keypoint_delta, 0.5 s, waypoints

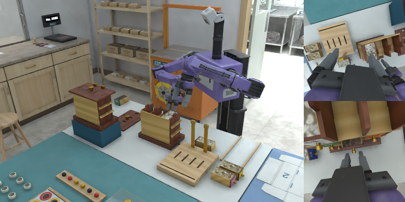R 91 882 1594, -26 91 -33, -79 0 61, 28. L 128 684 1375, -29 95 -14, -44 0 90, 94. Base. Camera 1009, -1 44 90, 100 3 0

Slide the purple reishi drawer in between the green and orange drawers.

R486500482501501500501501500 L500500500 B500500500
